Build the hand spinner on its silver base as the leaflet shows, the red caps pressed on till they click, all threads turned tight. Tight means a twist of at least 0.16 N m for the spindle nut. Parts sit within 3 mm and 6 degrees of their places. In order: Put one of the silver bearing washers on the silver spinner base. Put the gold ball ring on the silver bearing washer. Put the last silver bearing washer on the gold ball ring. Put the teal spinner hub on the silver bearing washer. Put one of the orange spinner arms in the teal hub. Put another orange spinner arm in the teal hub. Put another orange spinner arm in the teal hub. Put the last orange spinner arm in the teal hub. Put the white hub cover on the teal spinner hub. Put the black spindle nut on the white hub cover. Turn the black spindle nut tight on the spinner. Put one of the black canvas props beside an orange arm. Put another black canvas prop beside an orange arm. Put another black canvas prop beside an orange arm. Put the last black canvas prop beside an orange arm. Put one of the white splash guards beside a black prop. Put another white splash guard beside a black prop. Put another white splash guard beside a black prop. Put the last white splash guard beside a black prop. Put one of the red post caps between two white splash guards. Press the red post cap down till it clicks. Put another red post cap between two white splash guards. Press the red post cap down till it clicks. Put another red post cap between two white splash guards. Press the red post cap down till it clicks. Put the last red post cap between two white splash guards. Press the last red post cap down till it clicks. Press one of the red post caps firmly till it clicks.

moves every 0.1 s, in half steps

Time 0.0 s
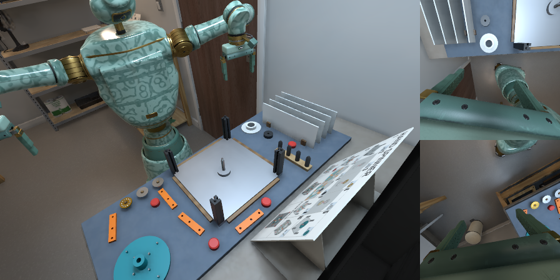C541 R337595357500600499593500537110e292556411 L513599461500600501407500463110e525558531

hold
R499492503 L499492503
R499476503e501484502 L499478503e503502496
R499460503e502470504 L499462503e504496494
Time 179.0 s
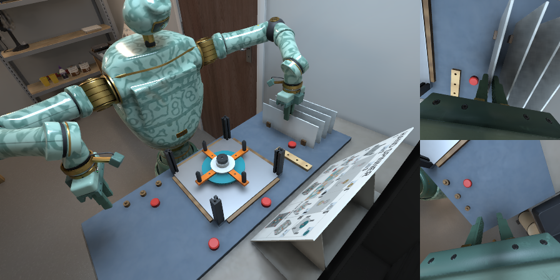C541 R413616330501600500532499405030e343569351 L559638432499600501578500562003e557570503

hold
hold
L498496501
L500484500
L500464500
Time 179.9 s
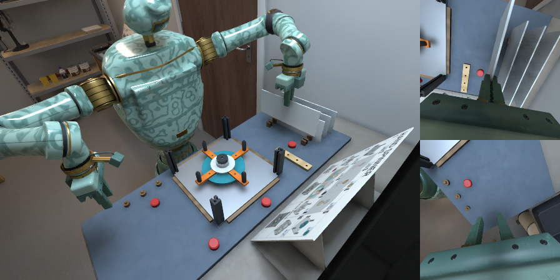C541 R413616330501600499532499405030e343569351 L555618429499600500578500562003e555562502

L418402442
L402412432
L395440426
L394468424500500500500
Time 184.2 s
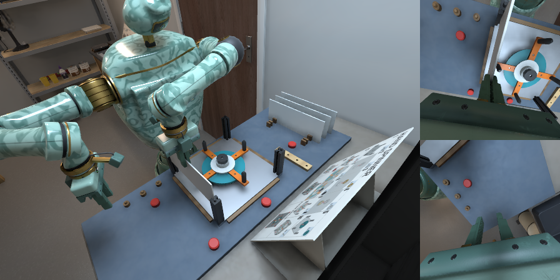C541 R413616330501600500532499405030e343569351 L463621361500600501578499562003e504560420

L499566503
L499558503
L498542501
L500524500
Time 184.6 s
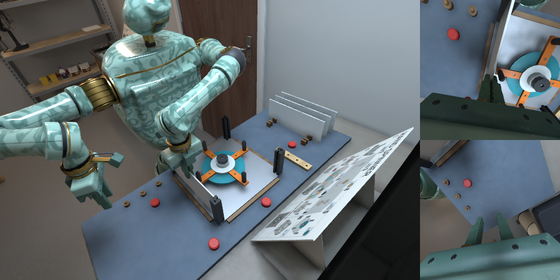C541 R413616330501600500532499405030e343569351 L463634361500600501578499562003e505567419

L501510502
hold
hold
hold
L500500500500500500512
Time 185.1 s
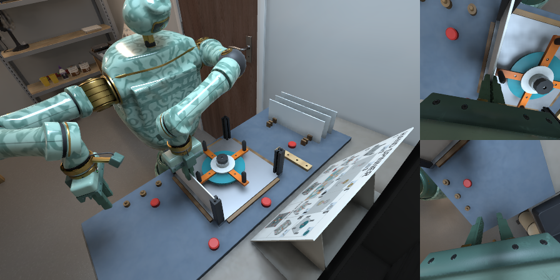C541 R413616330501600500532499405030e343569351 L463635361500600501578499562003e505568419

hold
hold
L499498503
L499490503
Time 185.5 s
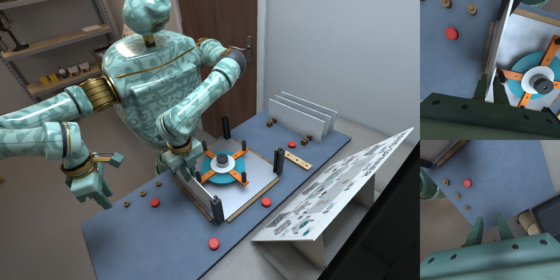C541 R413616330501600500532499405030e343569351 L463635361500600501578499562015e505568419

L501476502
L501464502
L501456502
L512462510
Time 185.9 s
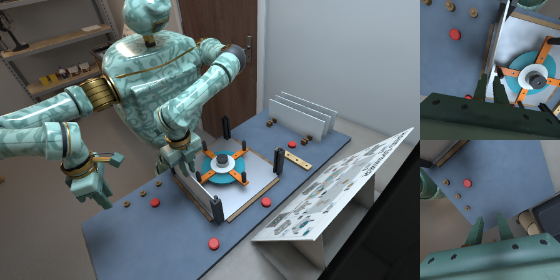C541 R413616330501600500532499405030e343569351 L463629361500600500578499562015e505564420

L532480525
L559494543
L582500560
L596500569
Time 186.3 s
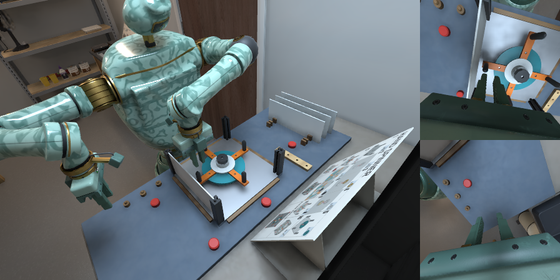C541 R413616330501600500532499405030e343569351 L474626369500600500578500562015e518561426

L600500574
L600500574
L601498575
L601498575
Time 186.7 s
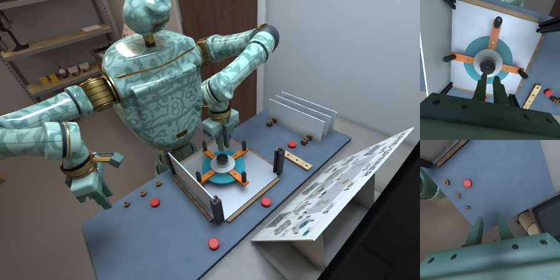C541 R413616330501600500532499405030e343569351 L495626385500600500578500562015e537559443

L600500574
L600500574
L600500574
L601500575
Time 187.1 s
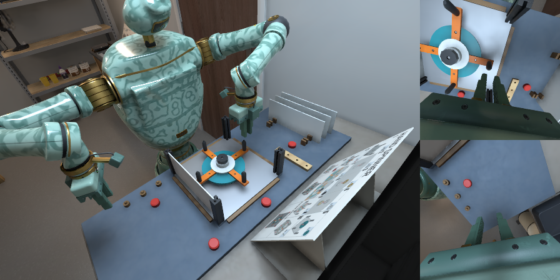C541 R413616330501600500532499405030e343569351 L516626400499600500578500562015e550559463

L601500575
L600498574
L600500574
L600500574501500497500
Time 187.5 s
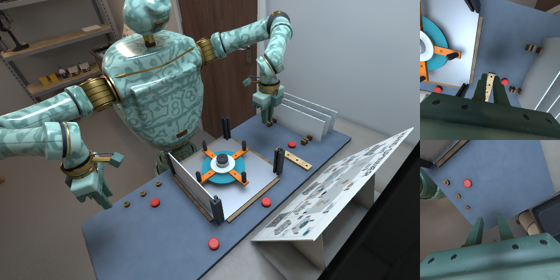C541 R413616330501600500532499405030e343569351 L537626416499600500578501562015e555560485

L603500575
L601498575
L600500574
L587502565
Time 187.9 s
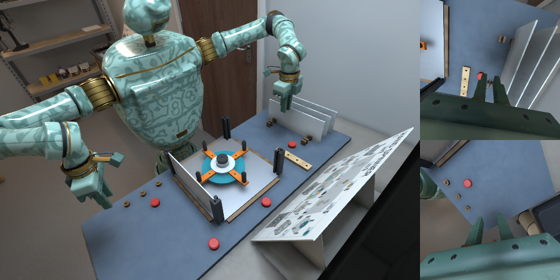C541 R413616330501600500532499405030e343569351 L557626431499600500578500562015e556564503

L567504547
L544508532
L520508515
L507508505
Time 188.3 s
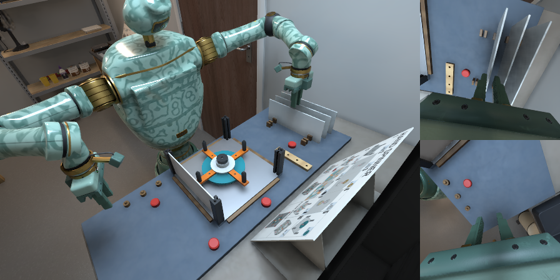C541 R413616330501600500532499405030e343569351 L567628439500600500578500562015e555566509

hold
L500502500
hold
hold
hold
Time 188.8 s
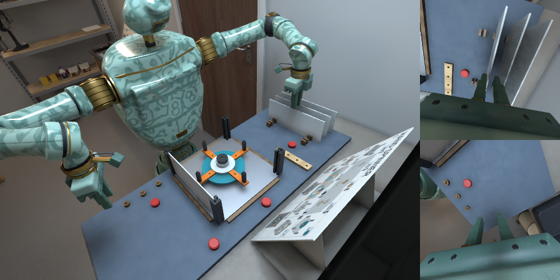C541 R413616330501600499532499405030e343569351 L567629439500600501578500562015e555566509

L498504501
L497510499
L499518498
L499522498
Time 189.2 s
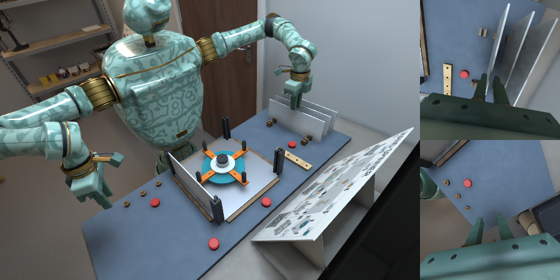C541 R413616330501600499532499405030e343569351 L567631438500600501578500562015e555567509

L500528500
L498530501
L498526501
L500520500
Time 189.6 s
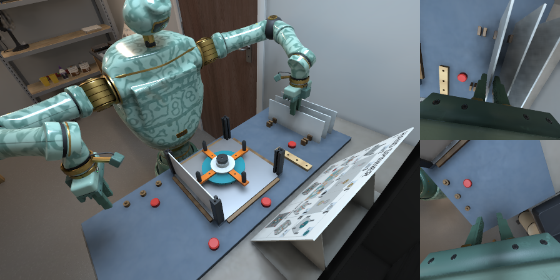C541 R413616330501600499532499405030e343569351 L567637438500600501578500562015e556569508

L501510502
hold
L498498501
hold
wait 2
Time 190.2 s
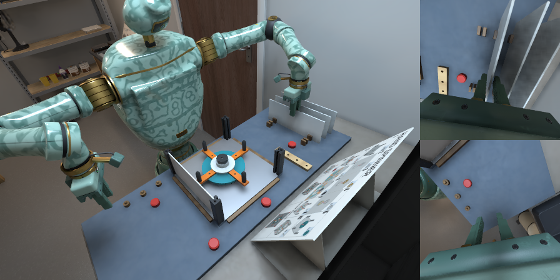C541 R413616330501600500532499405030e343569351 L567638438500600501578500562015e556570508

L500500500500500500485
hold
hold
hold
L500490500
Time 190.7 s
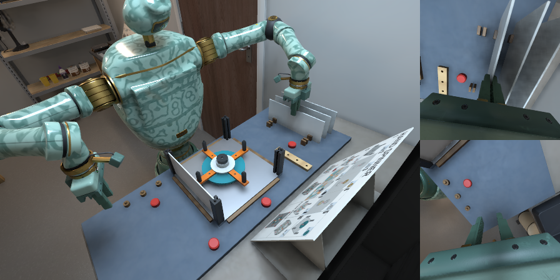C541 R413616330501600499532499405030e343569351 L567638438500600501578500562003e556570508

L501476502
L498452501
L496424500e493468503
L484404490e493458495
